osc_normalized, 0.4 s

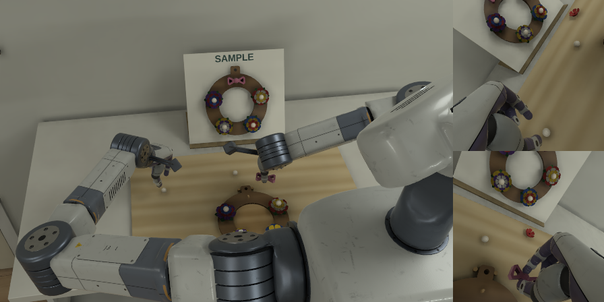R 535 55 83, 0 0 -100, 94 -33 0, 1, tips 15 36 125, 16 60 126, 7 45 66, -10 42 59, -22 40 54. L 580 325 67, 0 1 -100, -86 50 0, 14, tips 15 -26 125, 15 -67 125, 7 -44 74, -10 -40 66, -21 -39 60. Base. Camera -257 317 1006, 69 -13 -71, -16 -99 3

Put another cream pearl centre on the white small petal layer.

[-0.079, 0.229, -0.098, -0.002, 0.011, 0.414, 1.00, 0.007, 0.000, -0.001, 0.000, 0.000, 0.000, 0.000, 0.000, 0.000, 0.000, 0.000, 0.000, 0.000, 0.000, 0.000, 0.000, 0.000, 0.000, 0.000, 0.000, 0.000, 0.71, 0.000, 0.000, 0.000, 0.000, 0.000, 0.000, 0.000, 0.000, 0.000, 0.000, 0.000, 0.000, 0.000, 0.000, 0.000, 0.000, 0.000, 0.000]
